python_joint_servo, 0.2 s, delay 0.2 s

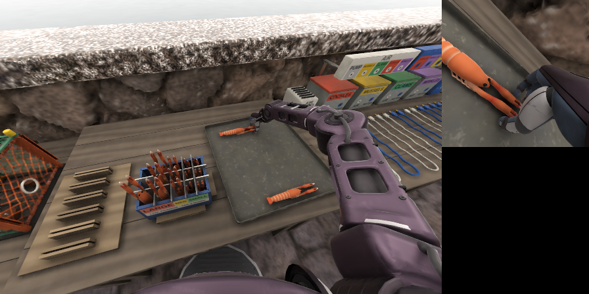R joints 87 26 -120 50 102 -28 12, 684 -185 5, 0 0 -100, 97 24 0, 24, tips 13 14 104, 13 65 105, 5 37 62, -9 34 56, -18 33 50. Torso joints 636. Base. Head -1 50. Camera 129 -4 521, 64 -2 -77, -3 -100 0
arm.servo_j([1.523, 0.462, -2.094, 0.877, 1.774, -0.491, 0.204])
arm.gripper.move(0.024)
arm.move_thumb(0.013, 0.014, 0.104)
arm.move_index(0.013, 0.065, 0.105)
arm.move_middle(0.005, 0.037, 0.062)
arm.move_ring(-0.009, 0.034, 0.056)
arm.move_little(-0.018, 0.033, 0.050)
torso.move(0.636)
base.move(0.000, 0.000, 0.000)
head.move(-0.026, 0.872)

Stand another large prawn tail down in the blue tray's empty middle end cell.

arm.servo_j([1.524, 0.462, -2.094, 0.878, 1.773, -0.491, 0.205])
arm.gripper.move(0.003)
arm.move_thumb(0.013, 0.023, 0.103)
arm.move_index(0.013, 0.056, 0.104)
arm.move_middle(0.005, 0.037, 0.060)
arm.move_ring(-0.009, 0.034, 0.054)
arm.move_little(-0.018, 0.033, 0.049)
